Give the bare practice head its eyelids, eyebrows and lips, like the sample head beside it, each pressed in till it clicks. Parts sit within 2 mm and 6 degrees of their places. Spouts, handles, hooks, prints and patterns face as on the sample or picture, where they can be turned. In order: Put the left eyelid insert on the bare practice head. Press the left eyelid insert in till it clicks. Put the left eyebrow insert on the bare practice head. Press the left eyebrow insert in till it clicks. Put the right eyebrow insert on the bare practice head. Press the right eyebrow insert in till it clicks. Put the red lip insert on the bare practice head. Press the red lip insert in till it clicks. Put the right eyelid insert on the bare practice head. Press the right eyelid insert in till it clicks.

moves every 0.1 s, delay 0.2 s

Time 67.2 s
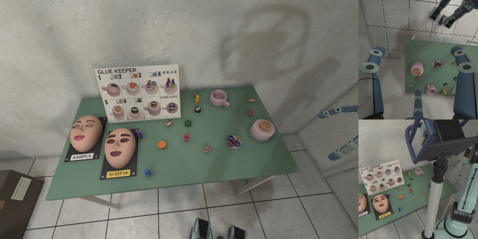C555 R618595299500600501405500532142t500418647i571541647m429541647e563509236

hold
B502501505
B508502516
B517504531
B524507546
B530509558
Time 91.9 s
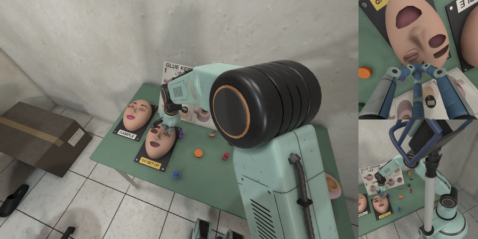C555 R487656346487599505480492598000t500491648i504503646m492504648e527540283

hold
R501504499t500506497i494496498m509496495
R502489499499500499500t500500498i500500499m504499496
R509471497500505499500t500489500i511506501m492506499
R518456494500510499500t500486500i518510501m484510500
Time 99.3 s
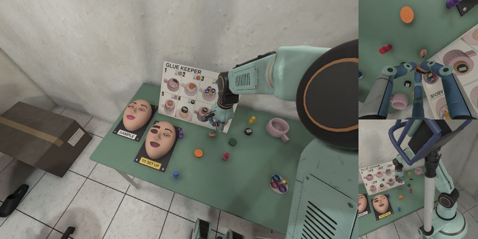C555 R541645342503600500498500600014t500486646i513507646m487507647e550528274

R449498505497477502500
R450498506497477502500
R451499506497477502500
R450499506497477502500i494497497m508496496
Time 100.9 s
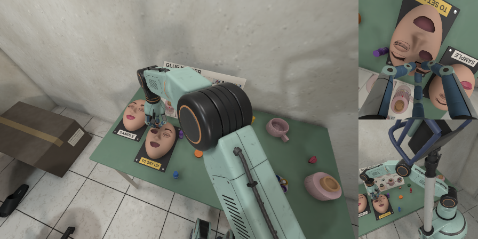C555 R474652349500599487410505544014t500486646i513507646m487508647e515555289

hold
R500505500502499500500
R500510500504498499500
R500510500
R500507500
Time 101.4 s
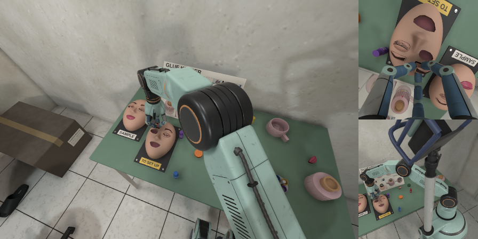C555 R474653349499599489410504544014t500486646i513507646m487508647e515555288

R501504500
hold
hold
hold
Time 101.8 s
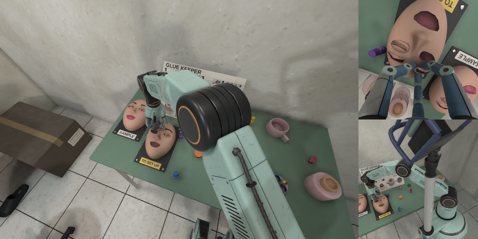C555 R474656349500600491410504543014t500486646i513507646m487508647e515555288

R500501500t500502499i497499499m504498498
Rt500499500i499500500m501500500
Rt500498500i502501500m498501500
Rt500496500i503502500m496502500
R500500500t500496500
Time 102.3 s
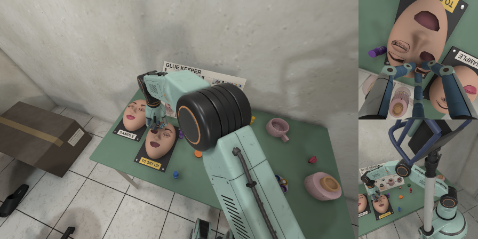C555 R474656350500600491410504543015t500486646i514508647m487508647e515555289

R500498500500500499500
R498493501501500497500
R496488502502500495500t500499500
R496491501
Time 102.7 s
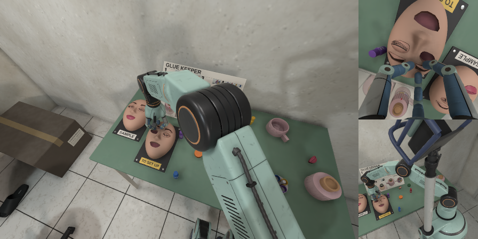C555 R474656349501600491410505543022t500482646i517510647m483510647e514555288

hold
hold
hold
R499502501501500498500t500504501i495497500m505497500
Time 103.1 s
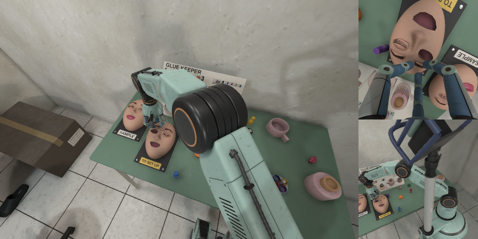C555 R473652350505600493410508543023t500481646i517510647m483510647e513555288

R498503501501500497500
R497503501501500497500t500505500m505497500
R497503501501500497500t500506500i495497500m505497500
R497504501501500496500t500506500i495497500m505497500
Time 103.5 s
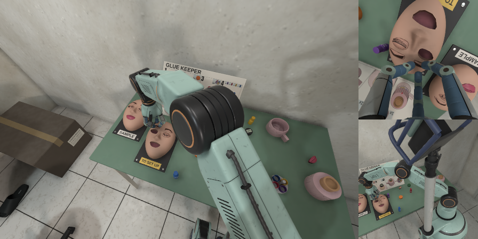C555 R473653350508599494410510543016t500484647i513508647m486508647e512556288

R497504501501500497500t500505500i495497500m505497500
R498506500t500506499i495497499m506497499
R500509500500499499500t500506499i495497499m506497499
R501511500t500504498i495497497m505497497
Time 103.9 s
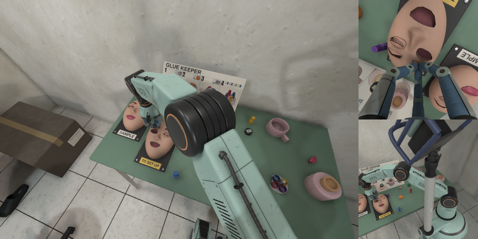C555 R472655351513599495411513543003t500491647i508505647m492505647e509559288

R501515500500500500500t500512493i484491489m517490488
R501518500t500521487i473484479m527484478
R501519500t500522487i473485479m526484478
Rt500522487i473485479m526484478
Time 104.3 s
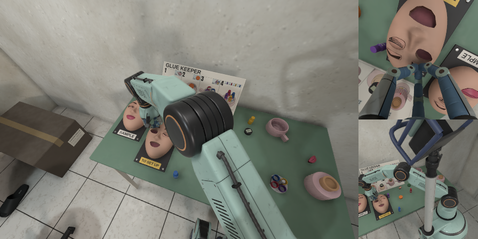C555 R471656351513599496411513543000t500493646i506504646m495504646e508560289

R500520500t500522486i473485478m527484477
Rt500523486i472484477m528484476
Rt500523485i472484476m529483475
R500517501m528483475
R500505501t500512491i483490486m517490485
R504493500t500490499i505504498m494503497
R521484496500502500500t500474502i522513502m478513501
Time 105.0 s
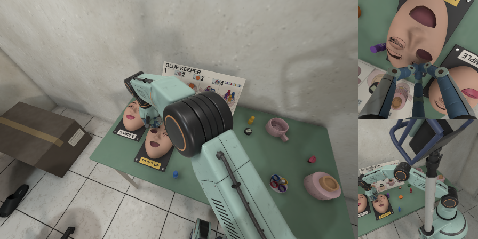C555 R471656351513599496411514543000t500494645i505503645m495503646e508560289

R539480492501504501500t500475502i524514502m476514502
R549487490501504501500t500480502i520512503
R551496490501504501500t500492500
R552500490500504501500
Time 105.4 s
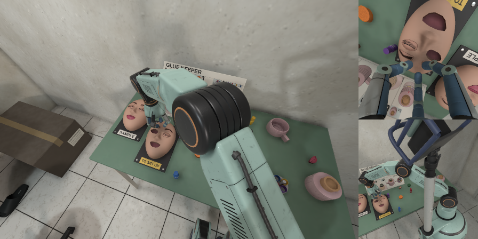C555 R480651349513599496412513546033t500474646i520511646m480512646e515551286

R552500490500504501500
R551501490501504500500
R552502490501504500500
R551502490500504501500
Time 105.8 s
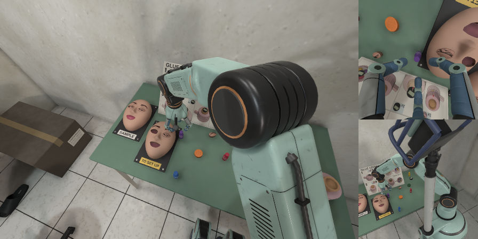C555 R500650345511599496414511550052t500466647i529517647m471517647e528539282

R552502490500504501500
R552502490500504500500
R551502490500504500500
R551502490501504500500
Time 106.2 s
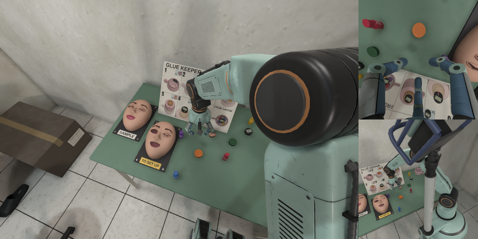C555 R523650341509600497417509556053t500466647i529517647m470517647e540532278

R551502490501504500500
R551502491500504500500
R551502491500504501500
R551502490501504501500
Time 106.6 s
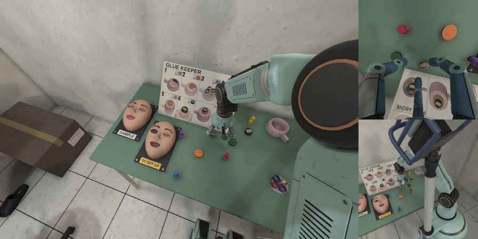C555 R549651335508600498421507561053t500466647i530517647m470517647e551528275

R552502490501504500500
R552502490500504500500
R550502490500504500500
R551502490500504500500
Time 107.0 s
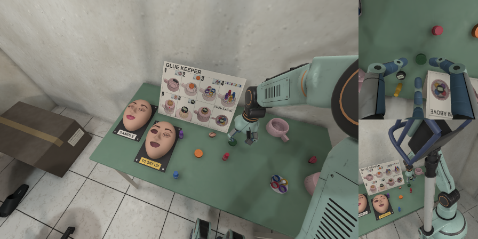C555 R572652331506600498425505566053t500466647i530517647m470517647e561527273

R552502490501504501500
R552503490501504501500
R552502490500504500500
R551502490500504500500
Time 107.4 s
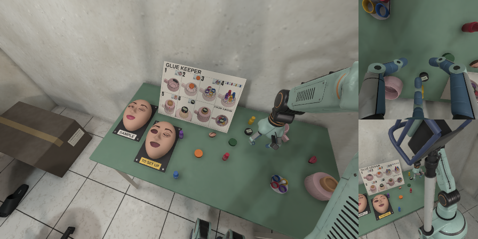C555 R595653327504600498429504571053t500466647i530517647m470517647e571528271

R551502490501504500500
R551502491501504500500
R552503490500505501500
R552503490500504501500
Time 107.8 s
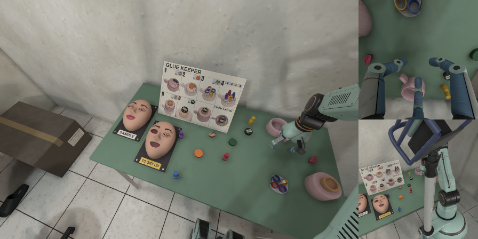C555 R618654322503600499434503575053t500466647i530517647m470517647e582532270

R551504491501504500500
R550508491501504500500
R548512491500504500500
R541518492500503500500
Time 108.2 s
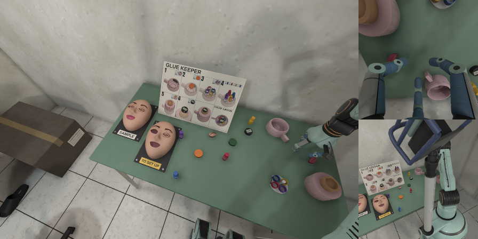C555 R641655318501600500439501579053t500466647i530517647m470517647e594538269

R530522494500503500500
R516520497
R504515500
R499509500
